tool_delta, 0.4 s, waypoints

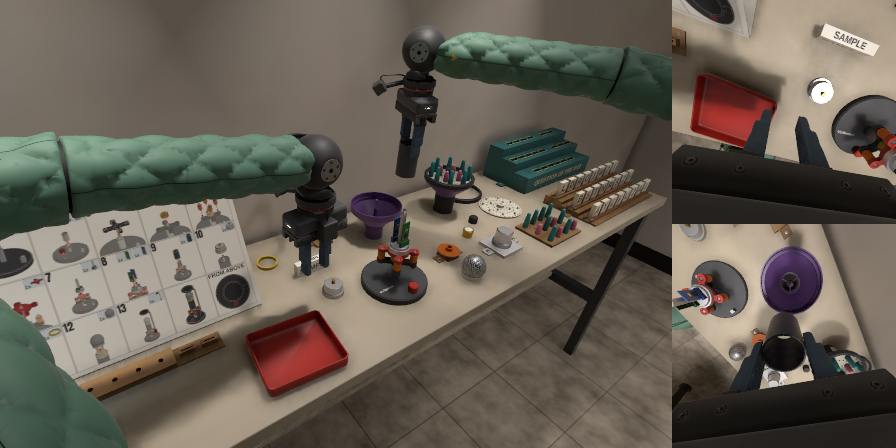R 182 330 863, 0 100 1, -27 -1 96, 47. L -23 464 589, 0 100 0, 78 0 63, 31. Camera 587, 2 54 84, 100 -4 0

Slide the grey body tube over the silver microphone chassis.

R555383463501500503490 L501500501
